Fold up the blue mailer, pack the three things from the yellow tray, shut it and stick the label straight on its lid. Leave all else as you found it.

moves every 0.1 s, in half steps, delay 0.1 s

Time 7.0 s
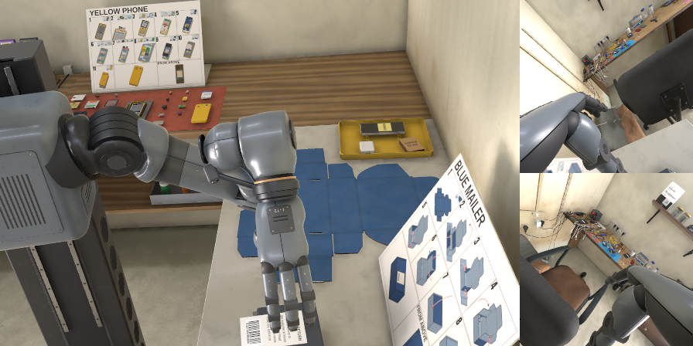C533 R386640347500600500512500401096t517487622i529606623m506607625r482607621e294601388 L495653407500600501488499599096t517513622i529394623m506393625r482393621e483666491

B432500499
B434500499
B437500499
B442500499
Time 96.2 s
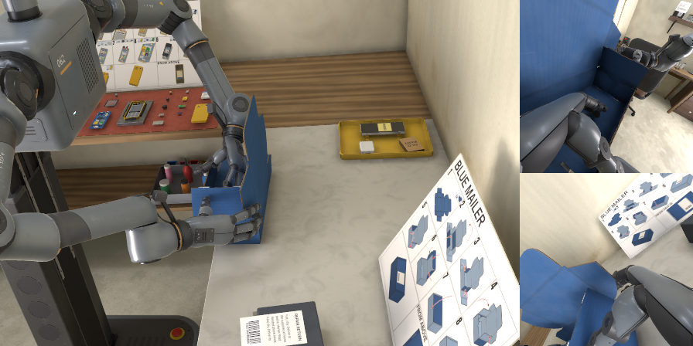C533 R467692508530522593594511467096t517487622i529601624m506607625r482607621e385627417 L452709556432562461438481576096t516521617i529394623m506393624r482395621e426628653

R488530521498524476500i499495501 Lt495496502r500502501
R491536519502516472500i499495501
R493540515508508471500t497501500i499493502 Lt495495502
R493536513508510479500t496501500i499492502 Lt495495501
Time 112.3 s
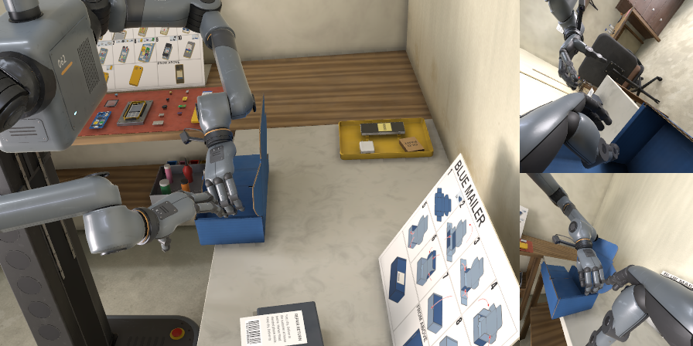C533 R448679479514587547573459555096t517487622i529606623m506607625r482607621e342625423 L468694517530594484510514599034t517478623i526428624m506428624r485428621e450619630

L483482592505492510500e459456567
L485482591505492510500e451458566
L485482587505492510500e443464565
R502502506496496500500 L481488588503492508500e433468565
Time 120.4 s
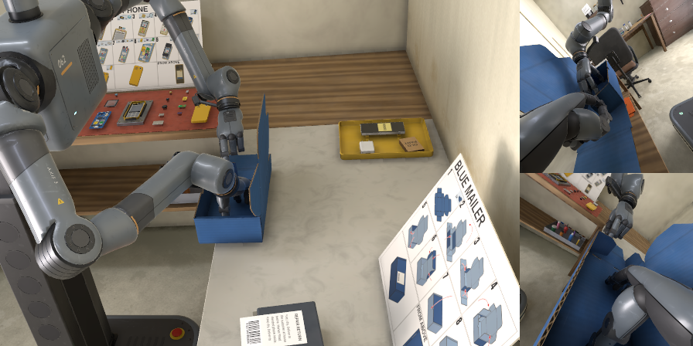C533 R465718535501600501530499595096t517487622i529606623m506608625r482607621e405658442 L462714594502599484488516598000t535423595i529391621m506460564r487462560e414607663

L506496443510522523500i500498500
L495496440511522519500
L482496443509524513500
Rm500497500 L470498452507526508500i500497499
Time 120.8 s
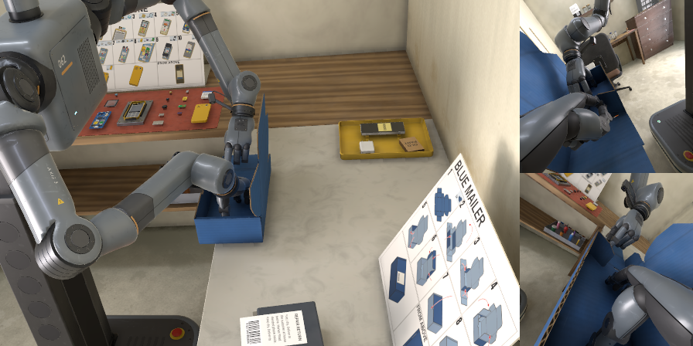C533 R465717535501600501530499595096t517487622i529606623m506607625r482607621e404658442 L463713581482598494503507600000t535423595i529391621m506460564r487462560e434607651

L474500470502520504500i500499499
L487498487
Li500499499
Rm500498501 L500500502
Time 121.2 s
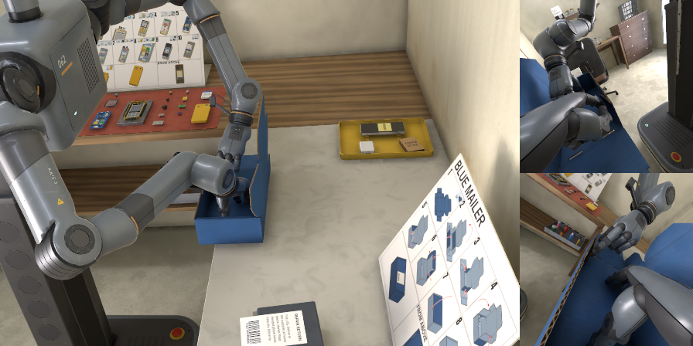C533 R465718535501600501530499596096t517487622i529606623m506607624r482607621e404658442 L458713576479598498514505599000t535423595i529390621m506460564r487462560e437607649

L511500513498492500500
L526500530498480498500
L530502546495474492500
L520502555491476487500
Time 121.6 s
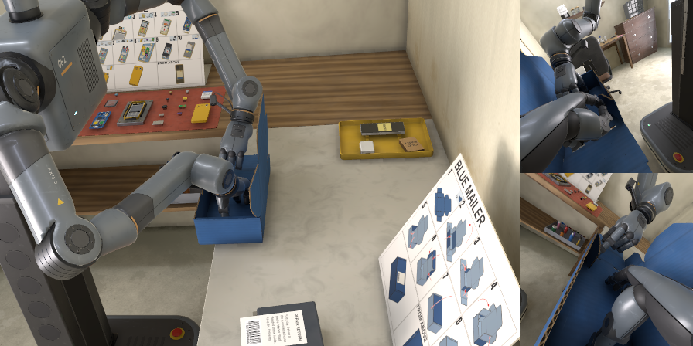C533 R465718535501600501529499596096t517487622i529606623m506607624r482607621e405658442 L461713579479598496507506600000t535423595i530389620m506460564r487462560e435607651

Rm500499501 L506502554489478483500i500501500
L494504547490480479500
L487504539492482477500
L487502537492484477500
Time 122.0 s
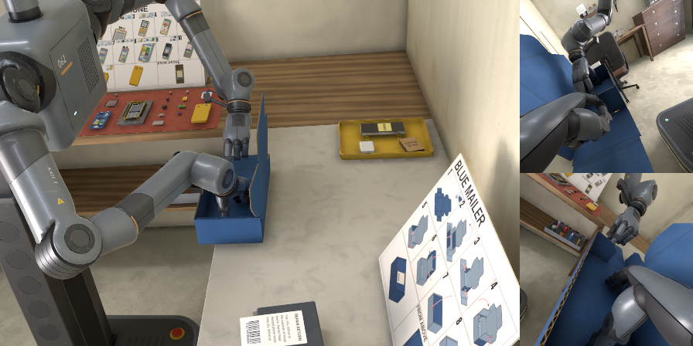C533 R465718535501600501529499596096t517487622i529606623m506606625r482607621e405658442 L463714590493599487492513599000t535423595i530390620m506460564r487462560e421607660

L490502527497490482500
L495502512499496492500
Rm500500501
hold
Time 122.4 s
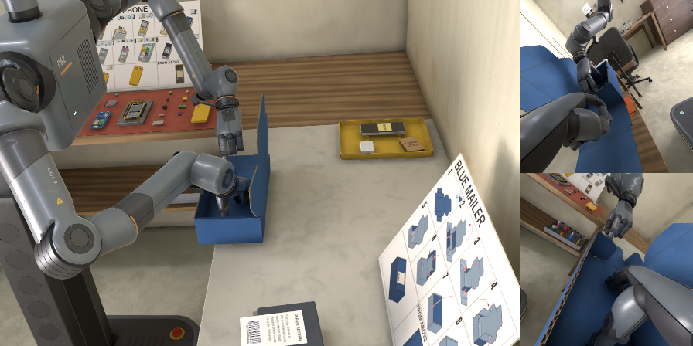C533 R465717535501600501530499596096t517487622i529606623m506607625r482607621e405658442 L461714596506598483486517598000t535423595i530390620m506460564r487462560e411607665

hold
hold
hold
hold
hold
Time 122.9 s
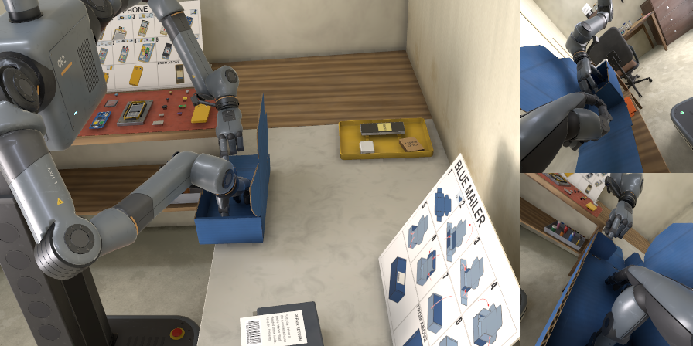C533 R465717535501600501530498596096t517487622i529606623m506608625r482607621e404658442 L461714596506598484486517598000t535423595i530390620m506460564r487462560e411607664

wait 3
L523498536497500514500
Rm500498500 L546494571496502530500
L562494574497504534500
L573498557496502532500
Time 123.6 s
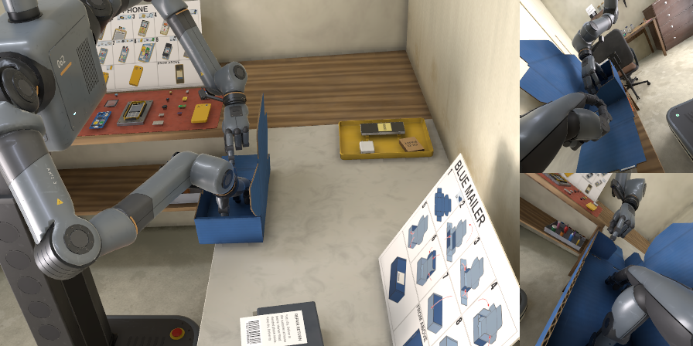C533 R465718535501600501530499596096t517487622i529606623m506608625r482607621e405658442 L465713603496598482485517597000t535423595i530390620m506460564r487462560e415607663

L587498532496502528500
L597498511498500524500e584540441
L602500502500500522500
L596502497500500520500
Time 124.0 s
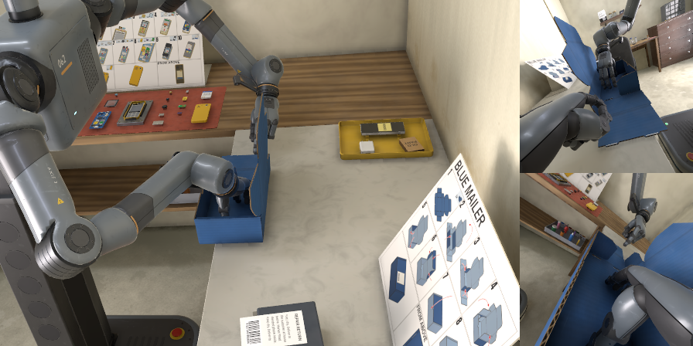C533 R465718535501600501530499596096t517487622i529606623m506607624r482607621e405658442 L482712611475594478482517597000t535423595i530390620m506460564r487462560e430614654

L558510476499500512500
L517516457500500504500
Rm500498501 L485518457502498500500
L469512464502496498500e489478519
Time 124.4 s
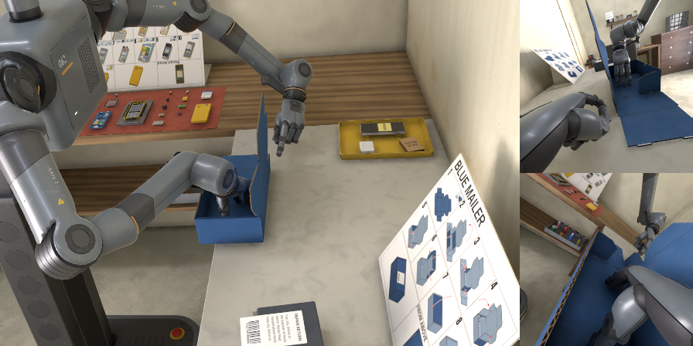C533 R465718535501600501529499596096t517487622i529606623m506608624r482607621e404658442 L495714605465591478481517597000t535423595i530390620m506460564r487462560e441624641

L452504482502492494500e471462542
Rm500497501 L439496495501488492500
L435490495503482488500i500501501
L439484487507478483500
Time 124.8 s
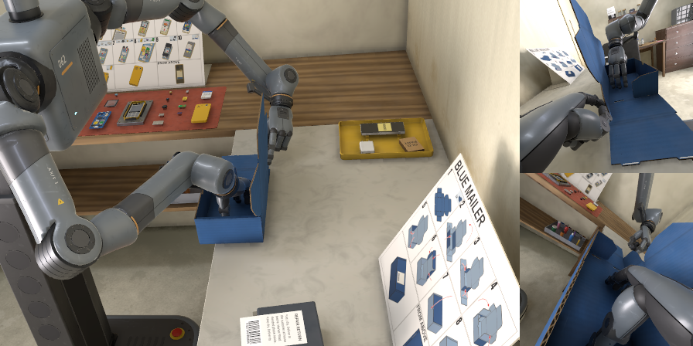C533 R465718535501600501529499596096t517487622i529606623m506608624r482607621e405658442 L486715600470593477476516596000t535423595i530390620m506460564r487462560e435617649

L444482478511476483500
L448482470513474485500
L455484465515472489500i500499500
L459486463517470493500
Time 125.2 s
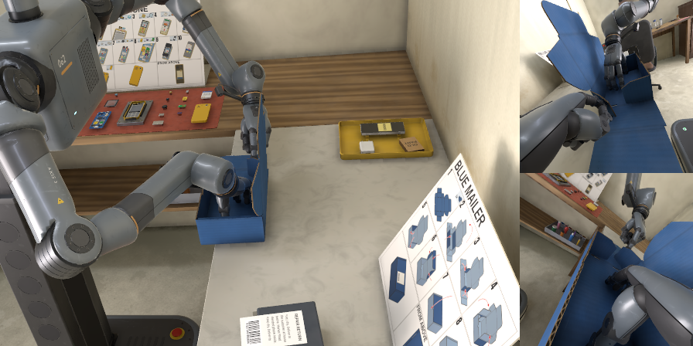C533 R465718535501600501529499596096t517487622i529606623m506607624r482607621e405658442 L473712596487597482458511590000t535423595i529391621m506460564r487462560e418606662

L465486457516470495500i500498499
L470488452516470497500
L478490448516470501500
L488490445516468503500i500498499e529496488
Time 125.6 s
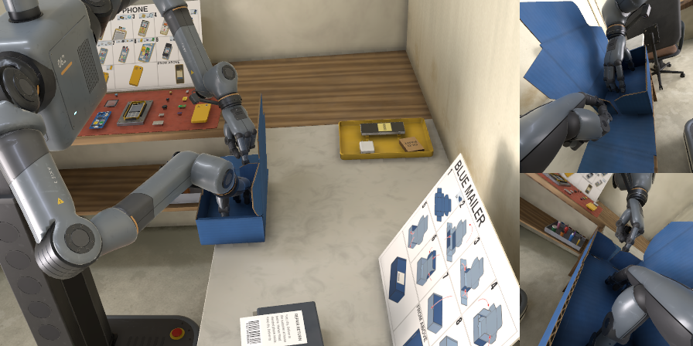C533 R465718535501600501529499596096t517487622i529606623m506607625r482607621e405658442 L466709589493599491440503580000t535423595i529391621m506460564r487462560e415603663

L496494444514468499500e533514485
L504498446514468495500
L516500449513468491500
L523502454511472491500
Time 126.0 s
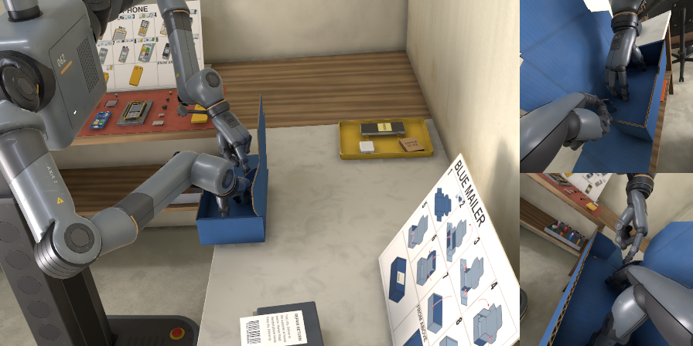C533 R465718535501600501529499596096t517487622i529606623m506607625r482607621e405657443 L465708577495600500423496563000t535423595i530390620m506460564r487462560e423605659

R500506498 L518500473508484495500
L507500491504494498500
hold
L498500504498502500500
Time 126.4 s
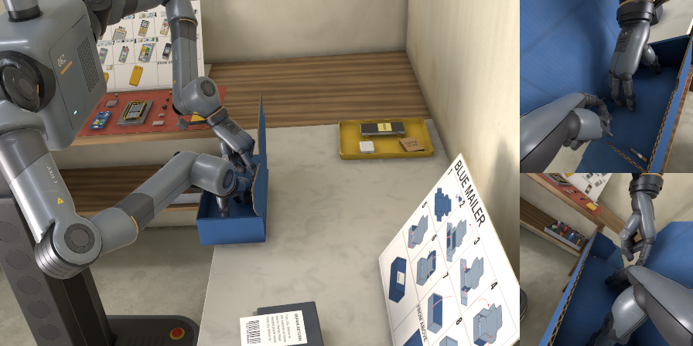C533 R465718535501600501529498596096t517487622i529606623m506607625r482607621e405657443 L468708570498600505415496552000t535423595i530390620m506460564r487462560e429610655

L491500519494512502500
L485502535490522505500
L486502547488528507500
L492502551488530507500
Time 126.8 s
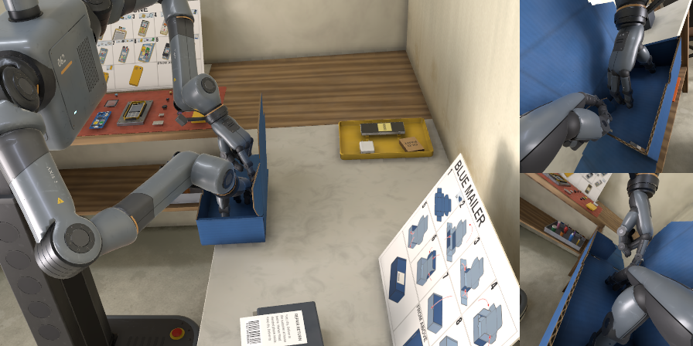C533 R465718535501600501529498596096t517487622i529606623m506607625r482607621e405657443 L466708576497600501421497561000t535423595i530389620m506460564r487462560e422606659

Rm500499501 L500504548488530503500
L506506548486528503500i500501500
L514508547486528503500
L521510543486528501500
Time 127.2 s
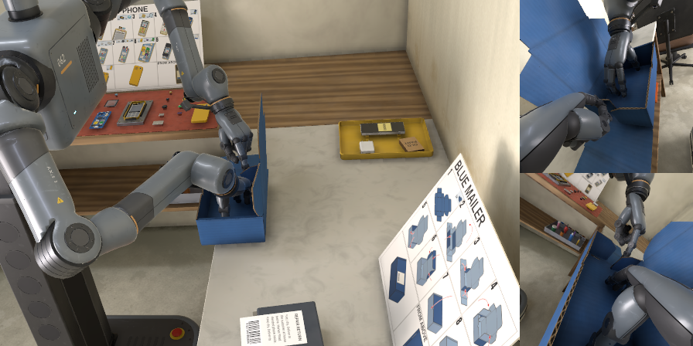C533 R465717535501600501530499596096t517487622i529606623m506607625r482607621e405657443 L465709585494600494434500575000t535423595i530389620m506460564r487462560e417603662

L525510542484528501500e498518500
L523510538486526503500
L514506523492516503500
hold
